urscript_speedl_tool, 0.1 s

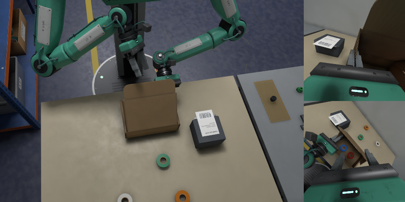R 9 815 544, 39 68 -62, -37 -50 -78, 66. L 147 968 484, 26 11 -96, -96 -6 -27, 2. Base. Camera 1860, 5 89 45, 100 -6 0

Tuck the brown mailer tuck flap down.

speedl(in_tool([0.064, 0.049, 0.005, 0.32, -0.29, -0.59]), a=5) # right
rq_move(93) # right
speedl(in_tool([0.000, 0.000, 0.000, 0.00, 0.00, 0.00]), a=5) # left
rq_move(255) # left
set_base([0.000, 0.000, 0.00])
